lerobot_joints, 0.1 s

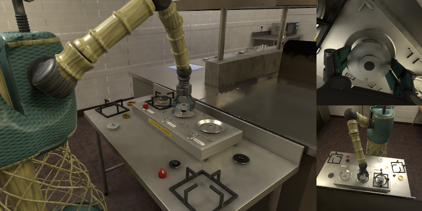R joints 130 19 12 101 -39 -35 10, 758 -275 942, 1 -1 -100, 27 -96 1, 98. Torso joints 708. Base. Camera -172 -1105 1475, 60 70 -38, 75 -66 -3
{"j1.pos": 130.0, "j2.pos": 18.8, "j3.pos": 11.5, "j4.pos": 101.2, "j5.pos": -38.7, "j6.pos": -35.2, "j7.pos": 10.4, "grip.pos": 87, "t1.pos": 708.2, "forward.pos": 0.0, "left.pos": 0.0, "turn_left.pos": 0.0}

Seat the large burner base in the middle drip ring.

{"j1.pos": 129.8, "j2.pos": 18.8, "j3.pos": 11.4, "j4.pos": 101.1, "j5.pos": -38.5, "j6.pos": -35.1, "j7.pos": 10.7, "grip.pos": 78, "t1.pos": 708.2, "forward.pos": 0.0, "left.pos": 0.0, "turn_left.pos": 0.0}
